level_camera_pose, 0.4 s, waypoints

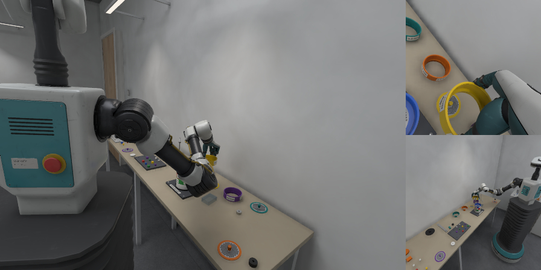R 60 414 1031, 0 100 0, 53 0 85, 96, tips 15 -13 123, 24 103 125, 6 100 126, -10 43 56, -22 42 51. Base. Camera 609, 2 26 97, 100 -7 0
R515604508500600500553500585096t500500500i500500500m500500500r500500500l500500500 B500500500

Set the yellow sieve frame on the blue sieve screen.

R497604513500600500563500578084t501527505i499487503m501484500l501499501
